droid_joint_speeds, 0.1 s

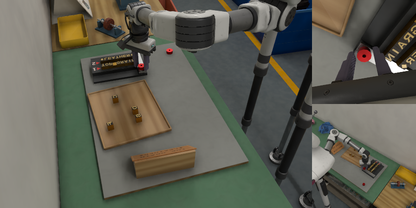R joints -30 103 103 116 84 72 -127, 637 -195 52, 0 -1 -100, 68 -73 1, 36. Torso joints 627. Base. Camera 822 780 772, -17 -71 -68, -96 26 -3

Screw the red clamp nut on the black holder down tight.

[0.01, 0.05, 0.03, -0.02, -0.07, -0.05, -2.02, 0.71, -0.001, 0.000, 0.000, 0.00]
